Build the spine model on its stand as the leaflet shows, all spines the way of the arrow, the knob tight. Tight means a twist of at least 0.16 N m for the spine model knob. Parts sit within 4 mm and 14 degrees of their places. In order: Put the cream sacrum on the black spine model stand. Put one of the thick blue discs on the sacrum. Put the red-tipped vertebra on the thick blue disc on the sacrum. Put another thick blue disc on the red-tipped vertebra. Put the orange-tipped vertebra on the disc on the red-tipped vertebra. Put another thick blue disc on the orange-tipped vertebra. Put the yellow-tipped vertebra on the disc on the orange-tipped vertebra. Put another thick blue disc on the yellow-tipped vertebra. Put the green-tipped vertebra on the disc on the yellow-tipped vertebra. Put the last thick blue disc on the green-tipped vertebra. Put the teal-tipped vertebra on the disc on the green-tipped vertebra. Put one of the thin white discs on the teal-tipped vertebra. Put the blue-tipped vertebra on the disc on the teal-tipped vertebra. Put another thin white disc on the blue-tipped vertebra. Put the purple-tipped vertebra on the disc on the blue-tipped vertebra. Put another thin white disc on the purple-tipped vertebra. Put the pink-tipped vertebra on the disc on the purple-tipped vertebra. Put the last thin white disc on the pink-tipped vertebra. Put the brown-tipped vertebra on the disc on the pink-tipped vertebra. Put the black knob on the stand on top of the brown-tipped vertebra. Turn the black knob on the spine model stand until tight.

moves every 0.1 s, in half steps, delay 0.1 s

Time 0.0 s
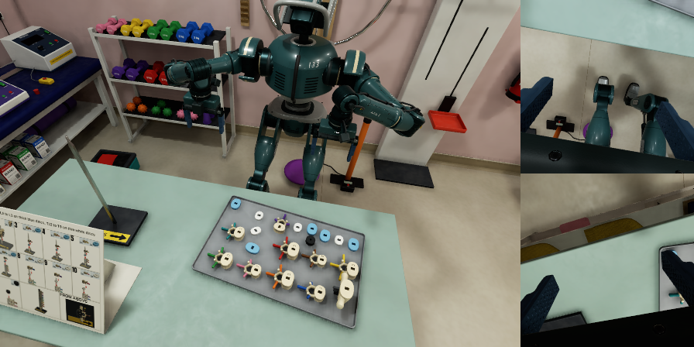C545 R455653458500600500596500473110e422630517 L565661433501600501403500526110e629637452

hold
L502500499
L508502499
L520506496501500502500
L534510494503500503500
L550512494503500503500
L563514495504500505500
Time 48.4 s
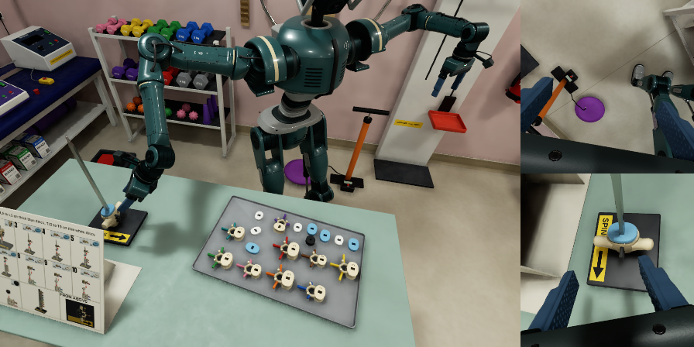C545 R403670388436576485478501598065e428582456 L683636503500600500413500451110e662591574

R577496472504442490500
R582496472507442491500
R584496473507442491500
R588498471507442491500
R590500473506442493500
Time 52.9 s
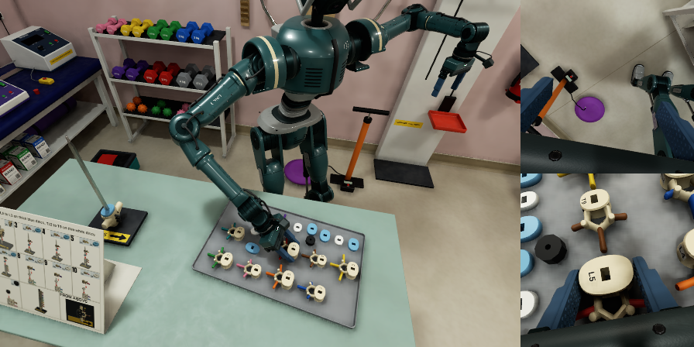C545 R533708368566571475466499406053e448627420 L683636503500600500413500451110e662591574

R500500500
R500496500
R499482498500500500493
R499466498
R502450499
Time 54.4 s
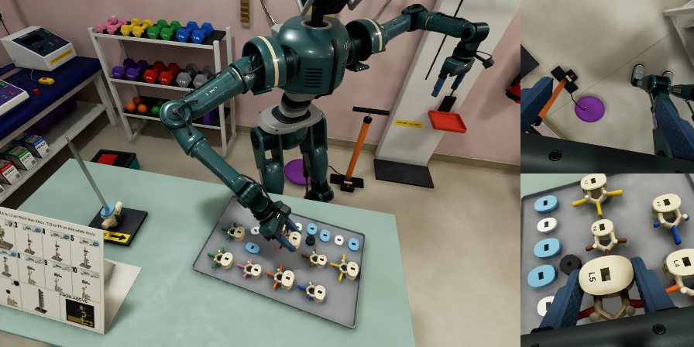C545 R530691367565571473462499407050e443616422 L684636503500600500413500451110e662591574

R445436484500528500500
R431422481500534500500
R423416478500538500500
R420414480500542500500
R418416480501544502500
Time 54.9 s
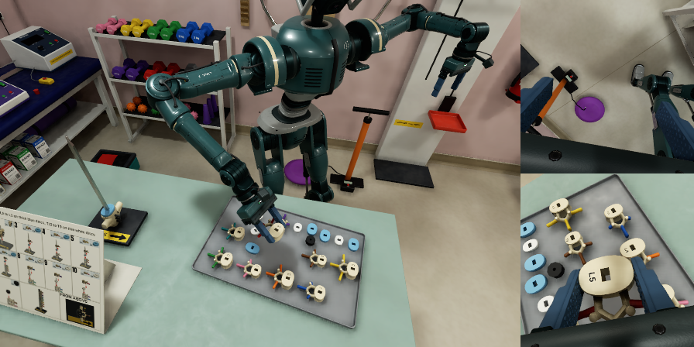C545 R512671362553571454436499423050e434599433 L683636503500600500413500451110e662591574

R414416482503548501500
R413418485502550499500
R410418488500552500500e485456561
R407420490500554500500e486468560
R404424493500558500500
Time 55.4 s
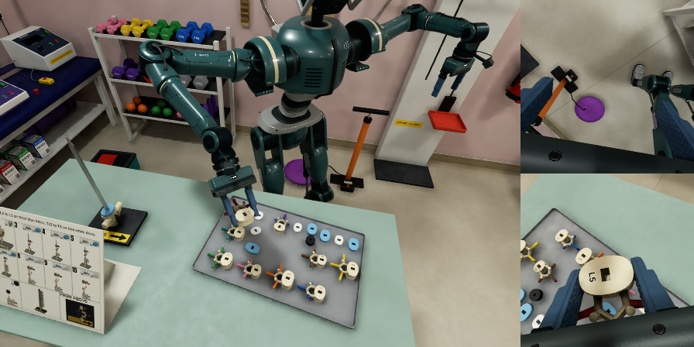C545 R489649359527571436408499460050e429585449 L683636503500600500413500451110e662591574

R405428497500558500500
R405432501500560500500
R406436505500560500500
R408442509500560500500
R407448511500558500500
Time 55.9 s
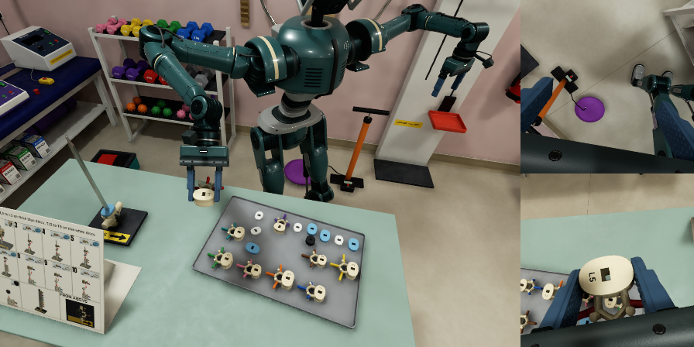C545 R464631360491571430401500513050e428580460 L683636503500600500413500451110e662591574

R407452517501558502500
R409456521501560502500
R411462525500560500500
R410466529500560500500
R407466533500560500500
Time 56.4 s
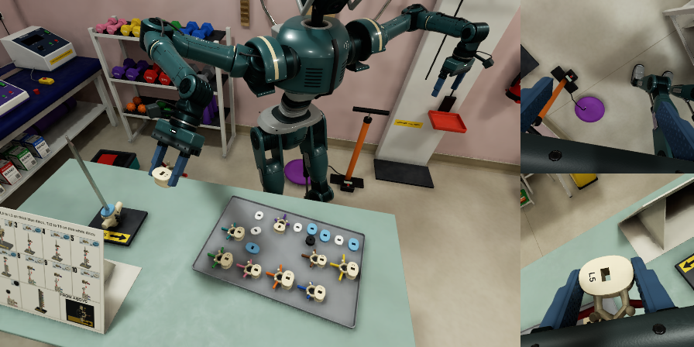C545 R440620366456571445422500562050e429576463 L683636503500600500413500451110e662591574

R409470536500560500500
R408474539501560502500
R408476543501560502500
R405476547501558502500
R403478552501558502500
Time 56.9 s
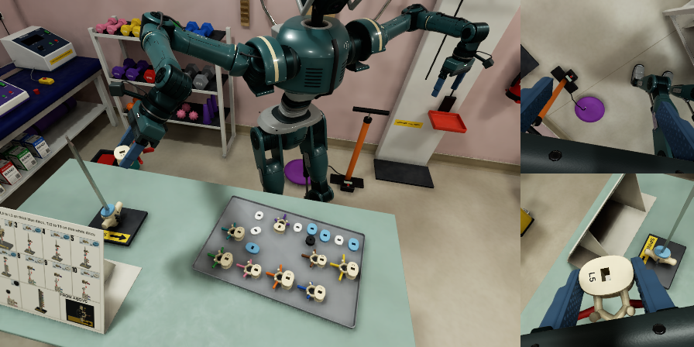C545 R416613377434571475465500594050e430572463 L684636503500600500413500451110e662591574

R402482555501558502500
R407484552499556503500
R417486546499548503500e501502491
R432488540501538502500
R453494528500526500500
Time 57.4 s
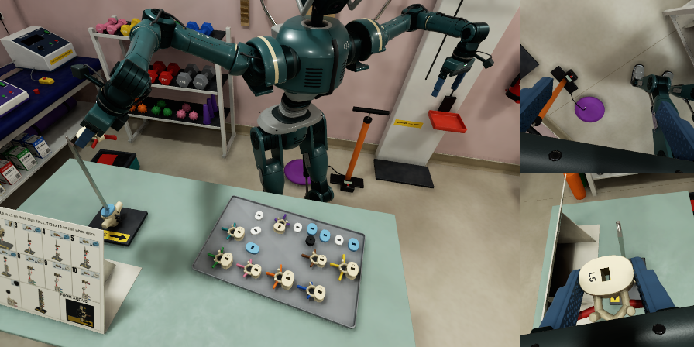C545 R395609390429570505508501600050e431571462 L683636503500600500413500451110e662591574

R471496519500516500500
R486498508500508500500
R494498502
hold
hold
R482500503
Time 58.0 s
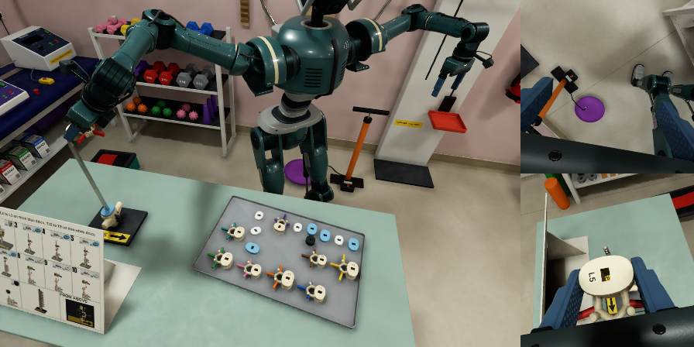C545 R389608393430571513518500598050e431571461 L683636503500600500413500451110e662591574

R464500507
R451500508
R451502508
R466506506501500502500
R484512503
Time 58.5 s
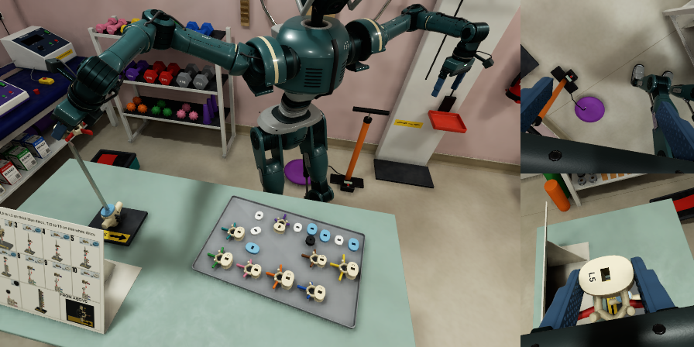C545 R379608395430571513518500598050e431572462 L683636503500600500413500451110e662591574

R496514500
R500514500
R503518501
R502522499
R500524500
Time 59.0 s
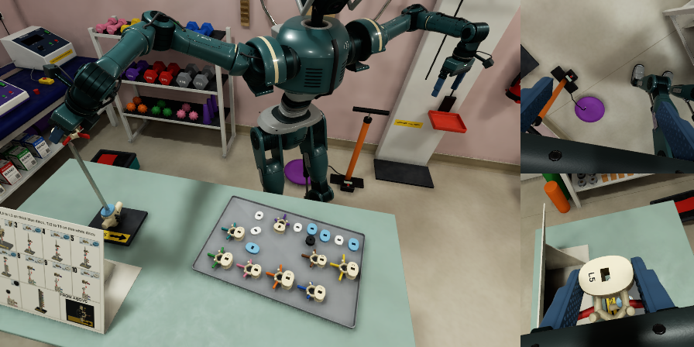C545 R378613395430570513518500598050e430573462 L683636503500600500413500451110e662591574

R500526500
R500528500
R500534500
R500550500
R500572500
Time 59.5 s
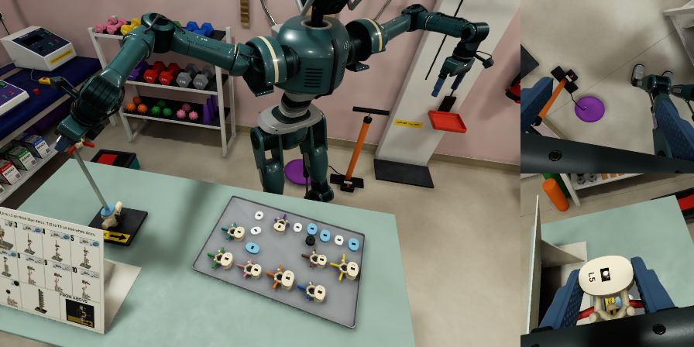C545 R378621395430570513518500598050e429574461 L684636503500600500413500451110e662591574

R500590500e493526488
R502600499e493528483
R502602499e495528478
R500604500
R500604500
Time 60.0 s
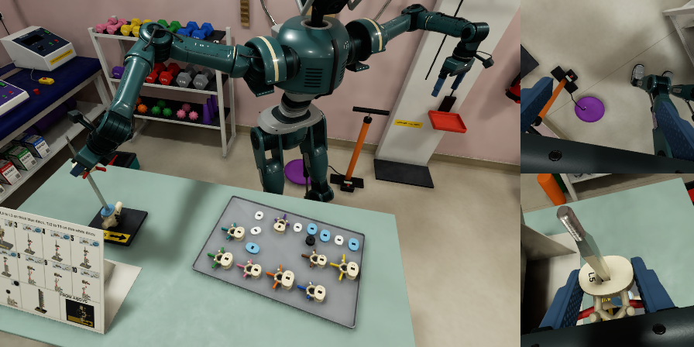C545 R378645395430570513518500598050e428581456 L683636503500600500413500451110e662591574

R500602500
R502602499
R502602499
R502600499499500498500
R500588500
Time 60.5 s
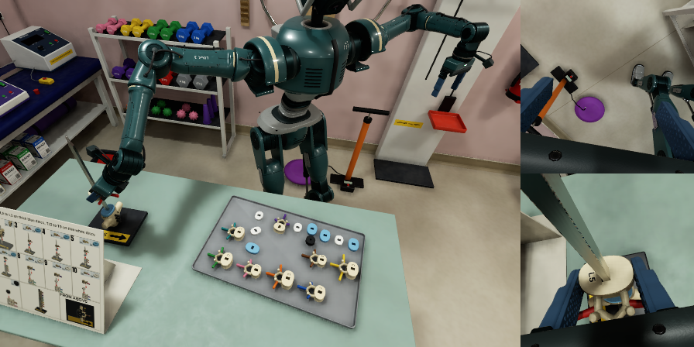C545 R378673395430570513518500598050e429590445 L684636503500600500413500451110e662591574

R500564500
R502542499
R502518499
hold
R500502500
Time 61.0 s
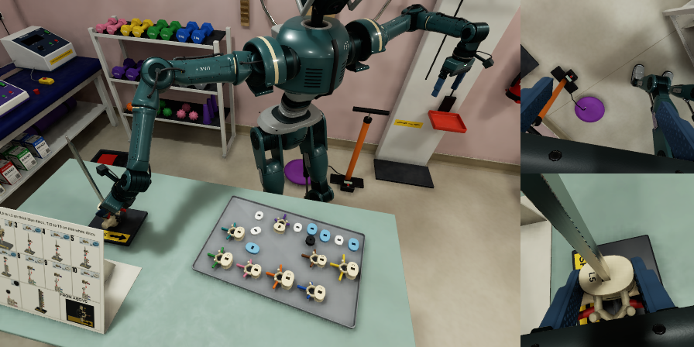C545 R378685395430570513518500598050e431595440 L684636503500600500413500451110e662591574

hold
R500502500500500500515
R500502500500500500514
hold
hold
R502496499
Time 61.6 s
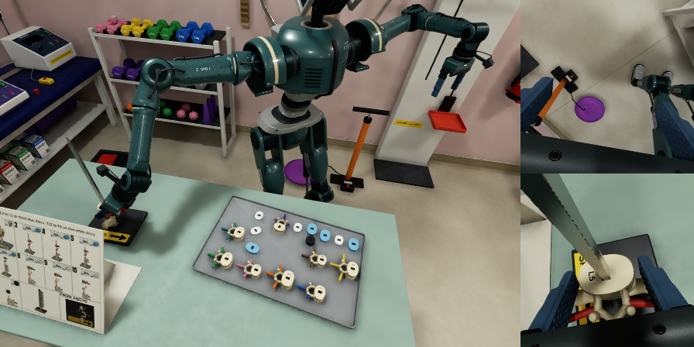C545 R378685395430570513518501598064e431595440 L683636503500600500413500451110e662591574

R511482500
R523464499
R539444499500502500500
R547432498501504502493e491476534
R540440498
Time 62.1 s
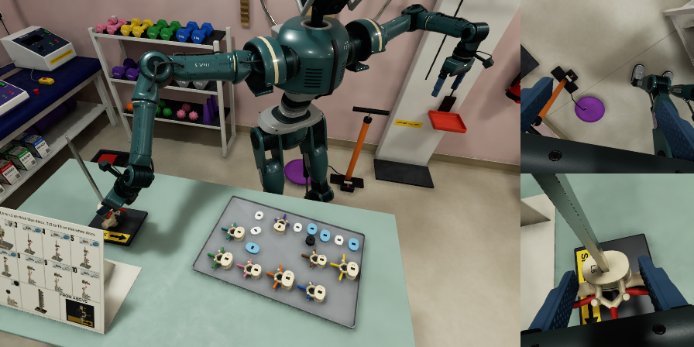C545 R384677394430570513519501598064e429590446 L683636503500600500413500451110e662591574

R530458498
R515478500
R506492500
hold
hold
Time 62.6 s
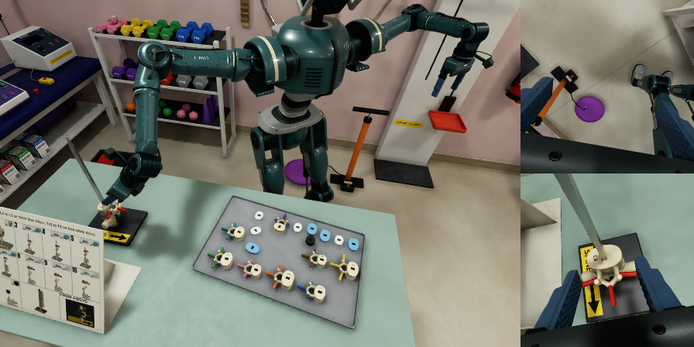C545 R389669394430570514520500598057e429588448 L683636503500600500413500451110e662591574

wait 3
R507506495500496496500
R519518490502492490500
R536530483504486483500
R553542476504478474500
R569550469504472468500
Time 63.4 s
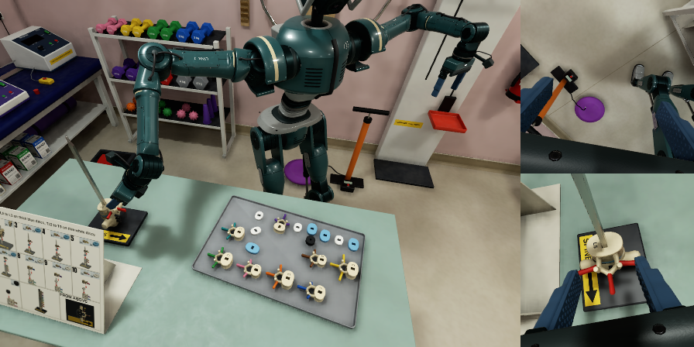C545 R395673391435576510513497599057e429589447 L683636503500600500413500451110e662591574

R588556463503466462500
R608560457503460455500
R626558455499454452500
R645554452493450449500e507510480
R661546449488446446500e508510477
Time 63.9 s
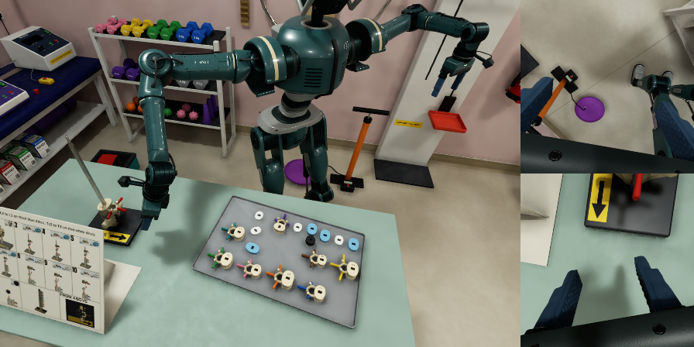C545 R422688380467594494475498597057e430593443 L683636503500600500413500451110e662591574

R672536451483444444500e508516477
R682520449474446444500e508520477
R685502450467448447500e508520479
R684484448458454448500e511520476
R674468448454460452500
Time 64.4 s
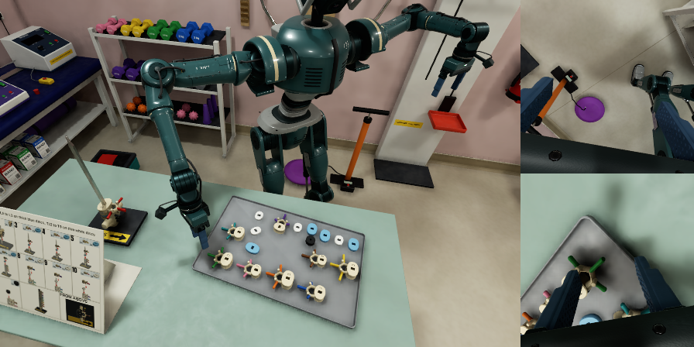C545 R463695368517594472442533575057e431597438 L683636503500600500413500451110e662591574

R656454449448470459500
R639444450444480465500
R614444452443492474500
R588444452445502482500
R565452457449512493500
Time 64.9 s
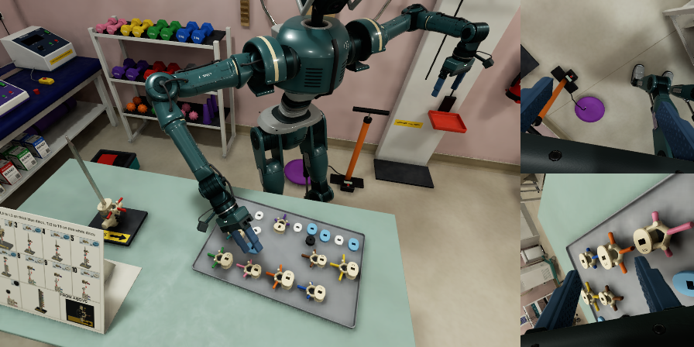C545 R504682353556558441447580529057e436604430 L684636503500600500413500451110e662591574

R541464463457520505500
R519478473465526515500
R500494480475530524500
R488510492483530531500e515530485
R481522506494528537500
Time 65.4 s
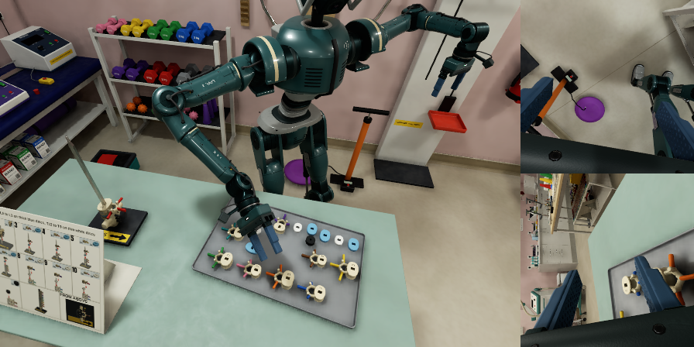C545 R511676345535540415442580514057e440611424 L683636503500600500413500451110e662591574

R474532520503528542500
R473534529511524545500
R471540540518518547500
R472540547522514547500
R474536550524510546500e514526492
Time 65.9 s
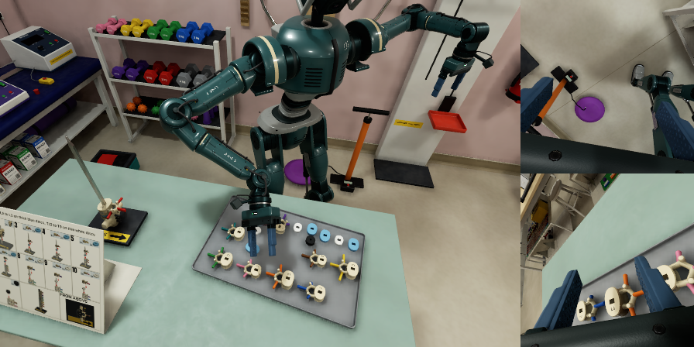C545 R504684353499553415420551533057e445617421 L684636503500600500413500451110e662591574

R477532553526506541500
R479528552526502537500
R483522546525500533500
R487518540522500527500
R491512534518500521500
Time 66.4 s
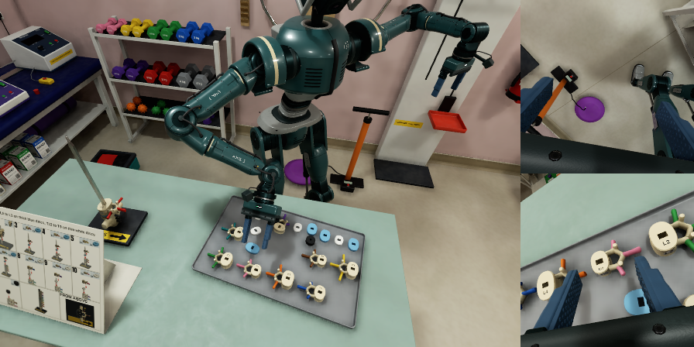C545 R499692366475567430411512543057e447621419 L683636503500600500413500451110e662591574

R493508525513500514500
R495504515508500508500
R498502505
hold
R500500500500500500500
